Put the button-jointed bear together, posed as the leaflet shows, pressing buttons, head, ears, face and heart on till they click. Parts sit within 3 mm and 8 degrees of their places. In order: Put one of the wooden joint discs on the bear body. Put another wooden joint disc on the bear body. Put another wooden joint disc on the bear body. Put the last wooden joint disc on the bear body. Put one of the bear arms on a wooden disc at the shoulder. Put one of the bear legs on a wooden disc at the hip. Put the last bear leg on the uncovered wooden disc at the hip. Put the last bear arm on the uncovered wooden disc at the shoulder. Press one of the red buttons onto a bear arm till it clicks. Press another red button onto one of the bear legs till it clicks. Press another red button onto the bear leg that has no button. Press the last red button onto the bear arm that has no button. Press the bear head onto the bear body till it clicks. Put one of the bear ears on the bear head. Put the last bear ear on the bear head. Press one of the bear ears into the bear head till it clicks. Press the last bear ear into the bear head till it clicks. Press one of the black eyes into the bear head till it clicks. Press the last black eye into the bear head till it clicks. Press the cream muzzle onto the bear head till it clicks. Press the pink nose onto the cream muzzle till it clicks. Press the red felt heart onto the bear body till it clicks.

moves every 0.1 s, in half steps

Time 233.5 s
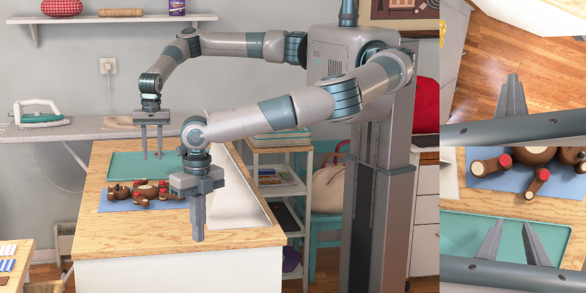C517 R441665759500600500400499495038e472572832 L485662584500600500581500559000e568575593

R575498616500532500500e558500611
R574500614502532499500e563504607
R575500616501532497500e569508606
R576504613501532497500e575510601
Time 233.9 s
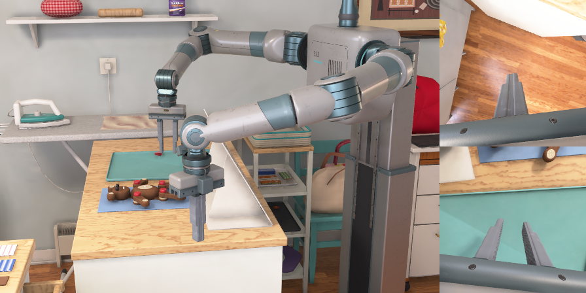C517 R453665779499600500401499514038e484572852 L485661584500600500581500559000e568575593

R576504613501532497500e583508601
R576506613500532500500e589508597
R574506614500532500500
R576508613502532499500
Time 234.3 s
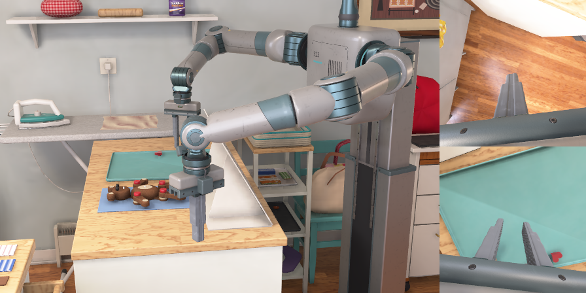C517 R465667798499600499405499532038e500574870 L485662584500600500581500559000e568575593

R574510614501532497500
R576514613501532497500
R572518611500532500500
R569524603502532499500
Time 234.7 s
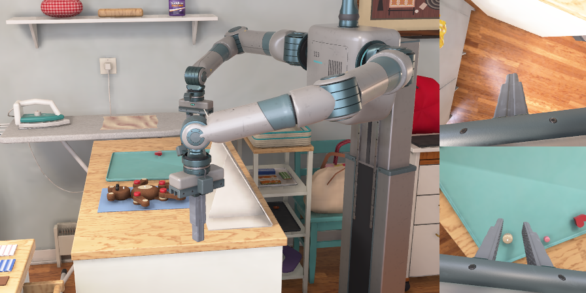C517 R477669817500600499413500549038e520576884 L485661584500600500581500559000e568575593

R558526586502530499500
R541530561502522499500
R526524535500514500500
R514514517
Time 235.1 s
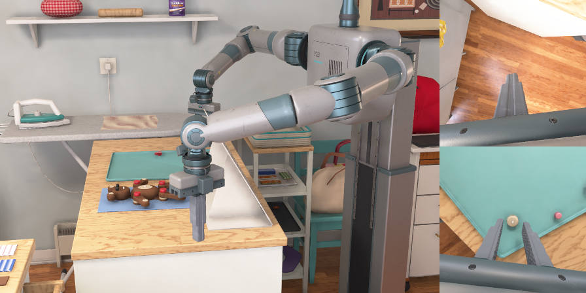C517 R484674827500600499420500560038e533576890 L485661584500600500581500559000e568575594

R506504506
hold
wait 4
R502498496
hold
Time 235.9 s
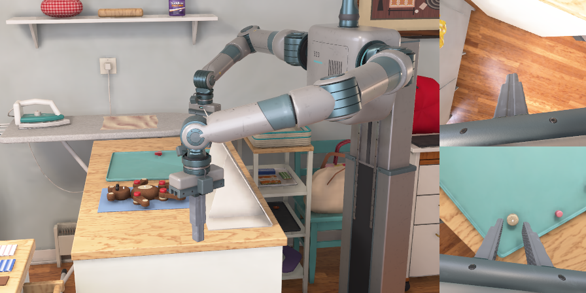C517 R484675828500600499420500560038e534576890 L485661584500600500581500559000e568575593

hold
hold
hold
R502510499500502500500
R502522499
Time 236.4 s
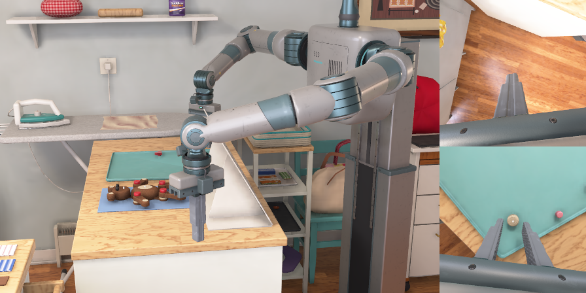C517 R484675828500600499420500560038e533576890 L485661584500600500581500559000e568575593

R502536499
R503542501500502500500
R503540501
R503530501
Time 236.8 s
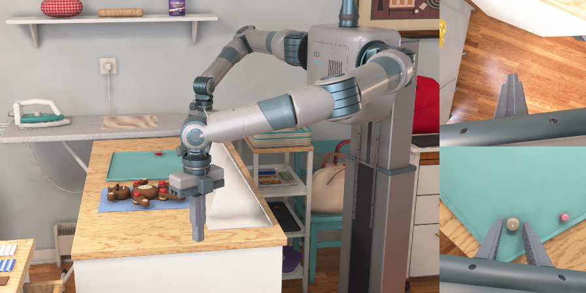C517 R484682828500600499421501561038e530576889 L485662584500600500581500559000e568575594

R504518499
hold
hold
hold
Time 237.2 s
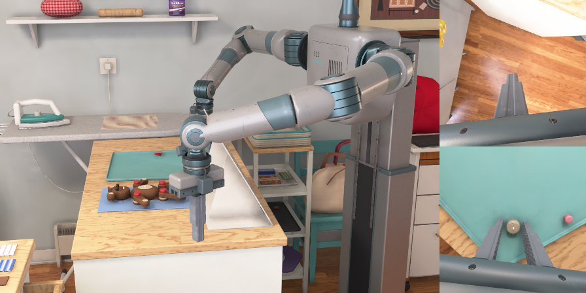C517 R484684828500600499421501561038e528576888 L485661584500600500581500559000e568575593

R502498499501500502493
hold
R502498499500500500493
R503498501500500500500
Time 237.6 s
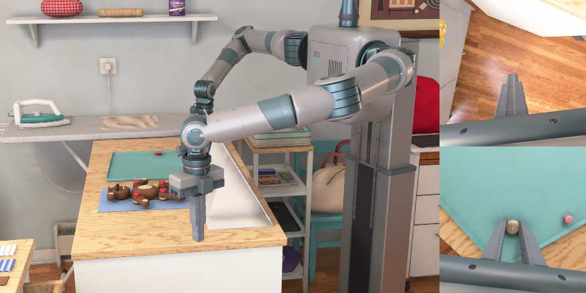C517 R484685827500600500421500561026e528576888 L485661584500600500581500559000e568575593

R503496501500500500493
hold
R502494499
R502484499500500500493e506506501
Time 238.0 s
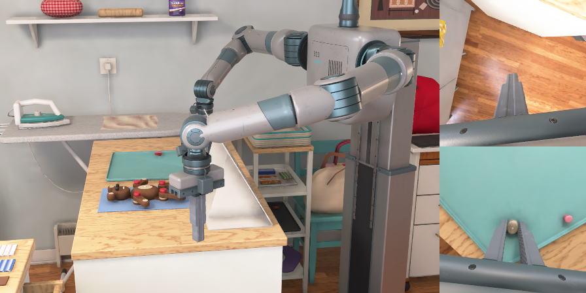C517 R484684828500600500421500561020e528576888 L485661584500600500581500559000e568575593

R499470496
R491456480500504500500
R478450457500508500500
R460452423500514500493
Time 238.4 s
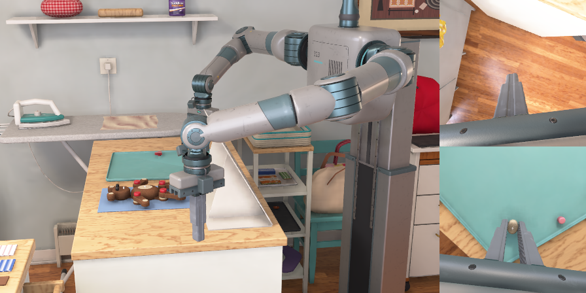C517 R482677823500600499423500564020e528576888 L485661584500600500581500559000e568575593

R445458400500518500504
R436466384500522500500
R432470377500524500500
R432472374500524500500e371486406
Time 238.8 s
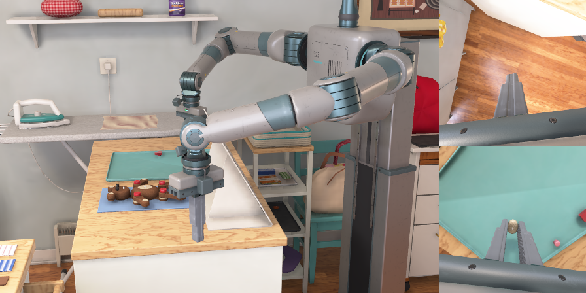C517 R470672804501600500432500573019e510576878 L485662584500600500581500559000e568575594

R432476374499524503500e376482398
R433478372499524503500
R432482374499524503500
R431482373498524501500
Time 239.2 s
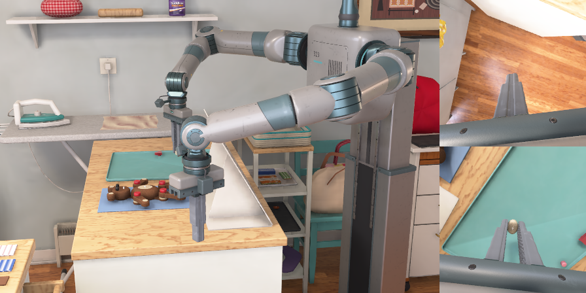C517 R458669783500600500443500582019e490573860 L485662584500600500581500559000e568575593

R431484373498522501500
R432486374498522501500e420494373
R432488374498524501500e425492367
R431490373498524501500
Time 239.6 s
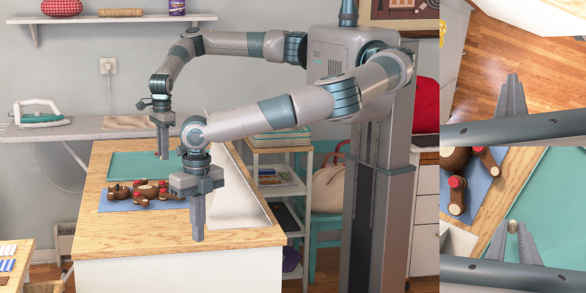C517 R446667762500600500455500589019e476572840 L485661584500600500581500559000e568575593

R430492374499524503500
R430494374499524503500
R431494376499524503500
R431498376498524501500
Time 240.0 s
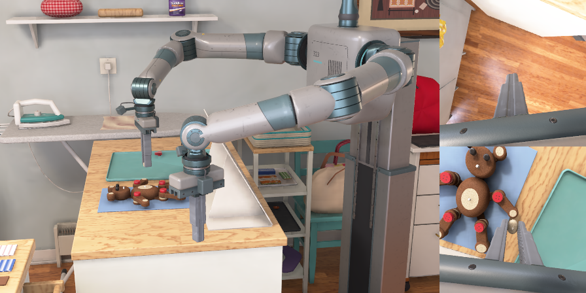C517 R434666740500600500468500595019e467572818 L485662584500600500581500559000e568575593

R432502374498524501500
R433510379499524503500
R438514387499522503500
R452522414499518503500
